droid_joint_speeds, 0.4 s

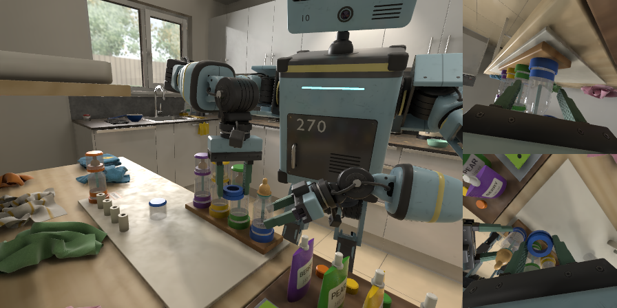R joints 112 31 -102 102 95 -81 -156, 463 -126 165, 1 0 -100, 71 -71 1, 49. L joints 65 33 -83 118 37 -34 20, 383 -61 85, 28 -81 -51, 95 33 0, 72. Torso joints 490. Base. Camera 907 128 380, -83 -49 -25, -51 86 3

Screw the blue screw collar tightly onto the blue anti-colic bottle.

[0.13, -0.10, 0.16, 0.40, 0.13, -0.11, 0.08, 0.60, -0.03, -0.12, -0.01, -0.15, -0.04, 0.04, -0.02, 0.64, 0.002, 0.000, 0.000, 0.000]
